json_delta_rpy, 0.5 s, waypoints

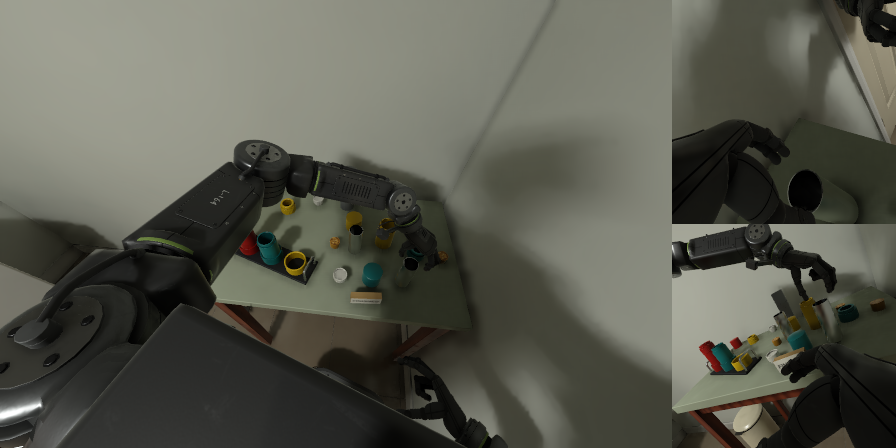R 198 -88 102, -17 92 -34, 98 18 0, 76, tips 13 -5 104, 20 84 105, 5 84 105, -8 34 56, -18 33 50. L 482 -50 140, 0 0 -100, 14 99 0, 57, tips 13 -4 105, 20 -74 105, 6 -74 105, -8 -34 55, -18 -33 50. Base. Head 23 52. Camera 122 29 677, 57 24 -78, 39 -92 0

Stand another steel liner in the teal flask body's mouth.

{"right": {"position": {"x": 0.1, "y": 0.0, "z": 0.0}, "rotation": {"roll": -0.1, "pitch": -0.1, "yaw": 0.0}, "thumb": {"thumb_x": 0.3, "thumb_y": -0.3, "thumb_z": -0.1}, "index": {"index_x": -0.1, "index_y": 0.3, "index_z": 0.4}, "middle": {"middle_x": 0.0, "middle_y": -0.1, "middle_z": 0.0}, "little": {"little_x": -0.4, "little_y": -0.1, "little_z": -0.4}}, "left": {"position": {"x": -0.6, "y": 2.9, "z": -0.2}, "thumb": {"thumb_x": 0.1, "thumb_y": 0.1, "thumb_z": -0.1}, "middle": {"middle_x": 0.0, "middle_y": -0.2, "middle_z": 0.0}, "ring": {"ring_x": 0.2, "ring_y": 0.0, "ring_z": 0.2}, "little": {"little_x": 0.6, "little_y": -0.1, "little_z": 0.1}}, "base": {"forward": -0.1, "left": 0.0, "turn_left": 0.0}}
